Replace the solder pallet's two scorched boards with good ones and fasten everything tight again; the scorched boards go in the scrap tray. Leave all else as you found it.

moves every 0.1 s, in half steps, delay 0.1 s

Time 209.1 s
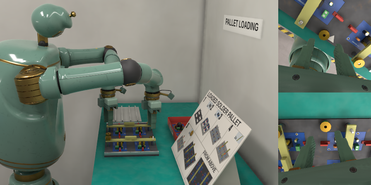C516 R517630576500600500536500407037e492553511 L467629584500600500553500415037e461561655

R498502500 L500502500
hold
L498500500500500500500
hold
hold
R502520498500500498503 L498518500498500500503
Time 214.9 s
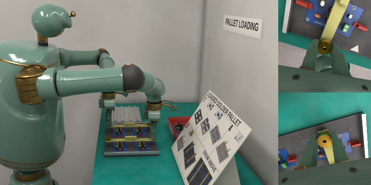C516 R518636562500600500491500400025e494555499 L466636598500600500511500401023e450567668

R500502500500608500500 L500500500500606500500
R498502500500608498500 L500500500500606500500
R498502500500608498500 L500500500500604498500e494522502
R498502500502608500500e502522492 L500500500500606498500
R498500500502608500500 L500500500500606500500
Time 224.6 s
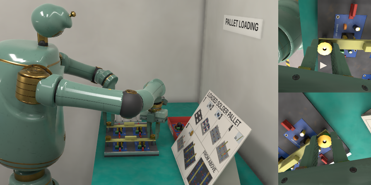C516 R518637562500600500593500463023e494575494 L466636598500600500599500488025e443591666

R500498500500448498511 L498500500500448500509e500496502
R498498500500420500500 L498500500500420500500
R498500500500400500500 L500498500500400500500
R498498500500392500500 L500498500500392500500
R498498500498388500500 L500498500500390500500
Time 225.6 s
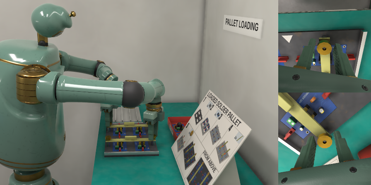C516 R518637562500600500534500594034e495567495 L466636598500600500509500600034e446583668

R500498500500390500500 L500500500500390500500
R498498500500390500500 L500498498500390500500
R498498500500390500500 L498498498500390500500
R500498500500388500500 L498498500500390502500
R498500498500388500500 L498498500500388502500
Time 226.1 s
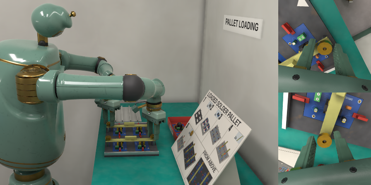C516 R518637562500600500444500583034e495562496 L466636598500600500425500566034e447577668

R498500500500388500500 L500498500500388500500e504488500
R500498500498388500500 L500500500500388500500
R500498500500390500500 L498500500500390500500
R500498500500388500500 L498498500500388500500
R498500498500388500500 L500498498500388502500
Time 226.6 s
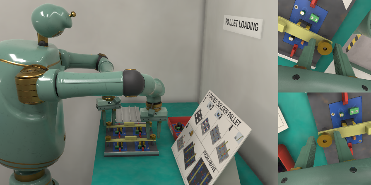C516 R518637562500600500402500483034e495558497 L466636598500600500409500458034e449573668

R498500500500388500500 L500498498500388502500
R500498500500388500500 L498500500500388500500
R500498500498390500500 L498498500500390500500
R498498500498390500500 L498498500500390500500e502488500
R498498500500396502500 L500500500500396500500
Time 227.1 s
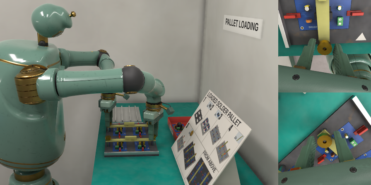C516 R518637562501600500466500406034e495556498 L466636598500600500491500400034e450568668

R500500498500436500500 L500500500500436500500
R500500500500478500500 L500498500500478500500
R498498500 L498498500500496500500
R498498500500500500500
hold
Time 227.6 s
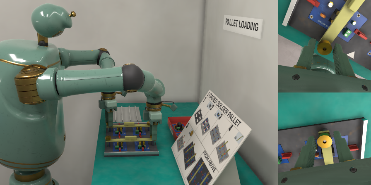C516 R518637562500600500515500401034e494555499 L466636598500600500540500408034e451566667

R500498500500504500466 L500500500500504500466
R498498500500524500500 L500500500500524500500
R498498500500548500500 L500500500500548500500
R498498500500578500500 L498500500500578500500
R498500500500600500500 L500500500500600500500
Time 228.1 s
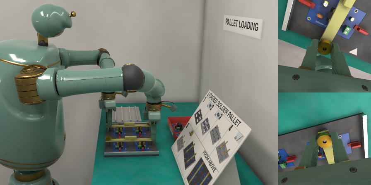C516 R518637562500600500497500400025e494555499 L466636598500600500523500403024e450567667

R498500500500608500500 L500500500500610500500
R498500500500612500500 L500500500500612500500
R498498500500612500500 L500500500500610500500e494524502
R498498500500612500500 L500500500498612500500
R498498500500612500500e500518492 L500500500498612498500
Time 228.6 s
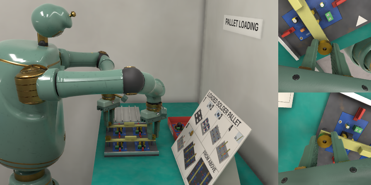C516 R518637562500600500414500448025e495557498 L466636598500600500431500428024e449571668

R498498500500610498500 L498500500498610498500
R498498500500612498500 L498500500500612500500
R498498500500610498500 L498500500500612500500
R500498500500612498500 L498500500500612498500
R500498500500612498500 L498500500500612498500
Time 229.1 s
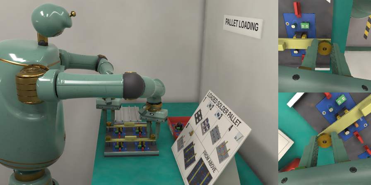C516 R518637562500600500408500539025e495561496 L466636598500600500401500514024e448576668

R500498500500610498500 L498500500500610500500e496524498
R500498500500612498500 L498500500500612500500
R500498500500612498500 L498500500500612500500
R500498500500612500500 L498500500500612500500
R500498500500612500500 L498500500500610500500
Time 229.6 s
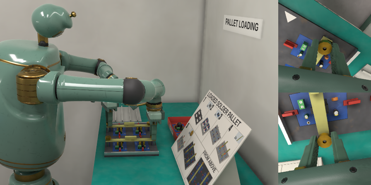C516 R518637562500600500487500599025e495565495 L467636598500600500463500593023e447581668

R500498500500612500500 L498500500500612500500
R500498500500612500500 L498500500500612500500e490524498
R500498500500612498500 L498500500500612500500
R500498500500612498500 L498500502498612500500
R500498500502610500500 L498500502498610500500
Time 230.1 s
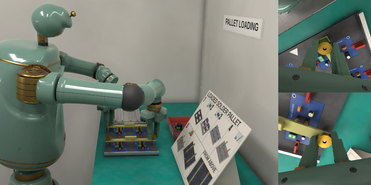C516 R518637562500600500580500560025e494570495 L466636598500600500562500579023e445586667

R500498500502612498500 L498500502500612500500
R500498500500604498500 L498500502500604500500e492524496
R500498500500566500500 L498500502500566500500
hold
hold
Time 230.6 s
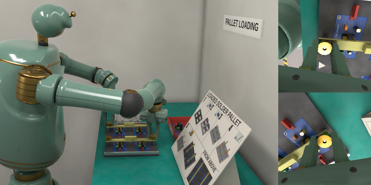C516 R518637562500600500595500467025e494575494 L466636598500600500600500493023e443592666

hold
L500500500500500500500
hold
hold
hold
L500500500500500500500
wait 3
R500498500500476500515 L500500500500476500515
R500498500500448500509 L498500502500448500511
R500498500500420500500 L498498502500420500500
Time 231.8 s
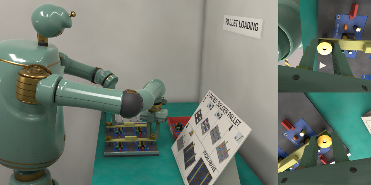C516 R518637562500600500595500469025e494575494 L466636598500600500600500495038e443591666

R496500500500400500500 L498498500500400500500
R496498500500390500500 L498498500500392500500
R498498500500388500500 L500498500500390500500
R500498500500390500500 L500498498500390500500e506484502
R500500500500388500500 L498500498500388500500
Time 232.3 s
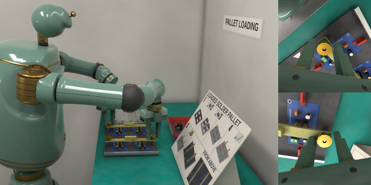C516 R518637562500600500583500556034e494570494 L466636598500600500566500575034e445585668

R498500500500390500500 L498500500500390500500
R498498500500390500500 L500498500500388500500
R498498500500390500500 L500498500500388500500
R500498500500388500500 L500498500500390500500
R500498498500388500500 L498498500500390502500
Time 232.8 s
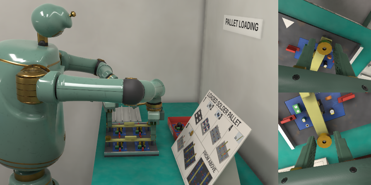C516 R518637562500600500493500600034e495565495 L466637598500600500467500594034e447580668

R500498500500390500500 L498498498500390502500
R498500500500388500500 L500498498500388500500e504488500
R498500500500390500500 L500500500500390500500
R498498500500390500500 L498500500500390500500
R500498500500390500500 L498498500500388500500
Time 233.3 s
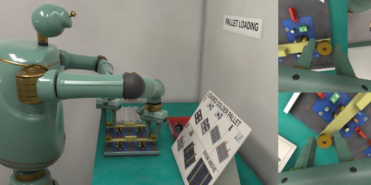C516 R518637562500600500410500544034e495560497 L466636598500600500402500520034e448576668

R500498500500388500500 L498498498500388500500
R500498498500390500500 L500498500500390502500
R498498500500390500500 L500498500500390502500
R498500500500388500500 L498498500500388500500
R500500500500390500500 L498500500500390500500
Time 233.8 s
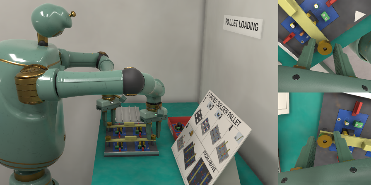C516 R518637562500600500417500444034e495557498 L466636598500600500434500424034e449570668

R500498500500390500500 L498500500500390500500e502490500
R498498498498388500500 L500498500500390500500
R498498500498396500500 L500498500500398502500
R500500500500436500500 L500498498500434500500
R500500500500478500500 L498500498500476500500
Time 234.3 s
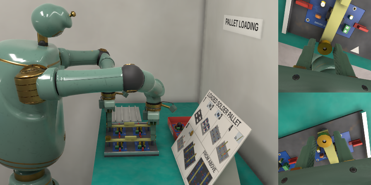C516 R518637562501600500505500400034e494555499 L466636598500600500530500405034e451567667

L498500500
hold
hold
hold
R498498500500522500466 L500500500500524500466
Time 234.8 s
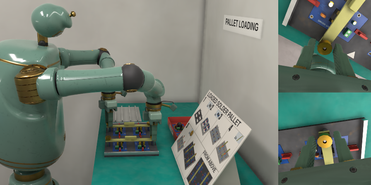C516 R518637562501600500515500401034e494555499 L466636598500600500540500408034e451566667

R498498500500550500500 L500500500500550500500
R498498500500578500500 L498498500500578498500
R498498500502600500500 L498498500500600498500
R498498500502608500500 L498500500500608500500
R498498500500612500500 L498500500500612500500e494524504
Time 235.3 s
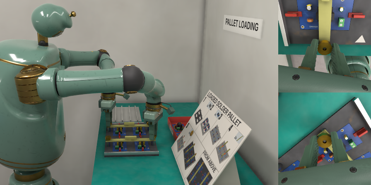C516 R518637562500600500462500408024e495556498 L466636598500600500486500401025e450568668

R498498500500612500500 L498500500500612500500
R500498500500612500500 L498498500500612500500
R500498500500612500500 L498500500500612500500
R500498500500610500500 L498500500500610500500
R500498500500610498500 L498500500500610500500
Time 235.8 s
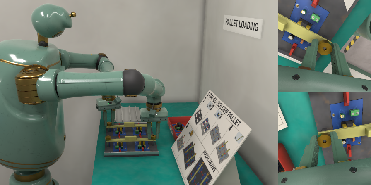C516 R518637562500600500400500498023e495558498 L466637598500600500404500473025e449573668

R498498500500612498500 L498500500500612500500
R498498500500612498500 L498500500500612500500e492524500
R498498500500612498500e500520492 L498500500500610500500
R498498500500612498500 L498500500500612500500
R498498500502610500500 L498500500500612500500
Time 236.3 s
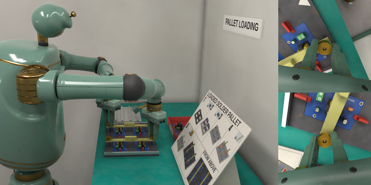C516 R518637562500600500440500580023e495562496 L466637598500600500421500562025e447578668

R498498500502610500500 L498500500500610500500
R498498500500612500500 L498500500500610500500
R498498500500612500500 L498500500500612500500
R498498500500612500500 L498500500500612500500
R498498500500610500500 L498500500500610500500e490524498
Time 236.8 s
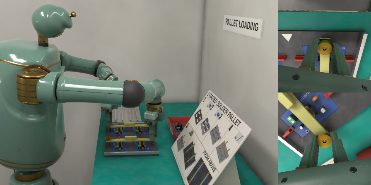C516 R518637562500600500539500592023e495567495 L466637598500600500514500599025e446583668

R498498502500610500500 L498500500500610500500
R498498502500612500500 L498500500500612500500
R498498502500610498500 L498500500500612500500
R500498502502610498500 L498500500500612500500
R500498502502604500500 L498500500500604500500e490526496
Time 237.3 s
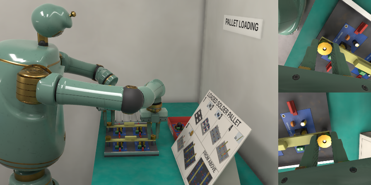C516 R518637562500600499600500502023e494572494 L466637598500600500596500527025e444588667

R500498502502564500500 L498500500500564500500
hold
R500498502500504500500
hold
hold
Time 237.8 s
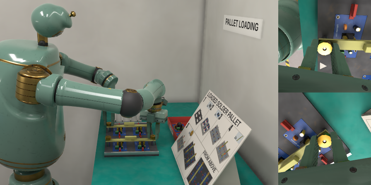C516 R518637562500600500593500463023e494575494 L466637598500600500599500488025e443591666

R500498500500500500500
hold
hold
hold
R498498500500500500500
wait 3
R500498500500494500514 L498500500500496500514
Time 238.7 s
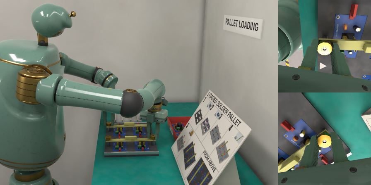C516 R518637562500600500592500462023e494575494 L466637598500600500599500489025e443591666

R500498500500472500511 L498500500500478500509
R500498502500448500500 L498500500500452500500
R498498502500422500500 L500498500500422500500
R498498500500400500500 L500498500500400500500
R498498500500390500500 L500498500500390500500
